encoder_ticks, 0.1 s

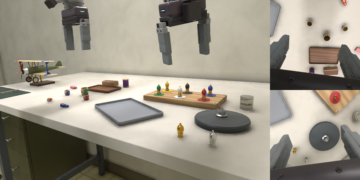R joints -4 29 25 79 0 36 120, 553 -151 159, 19 1 -98, 89 -43 17, 94. L joints 6 22 24 85 0 49 -6, 485 234 189, 0 0 -100, 0 100 0, 94. Torso joints 690. Camera 103 -427 188, 68 70 -21, 71 -71 -4
1997,2382,2330,2943,2045,2458,3412,94,2117,2302,2321,3014,2048,2605,1979,94,690

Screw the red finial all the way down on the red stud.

1998,2362,2334,2962,2046,2461,3411,94,2117,2302,2321,3014,2048,2604,1979,94,690
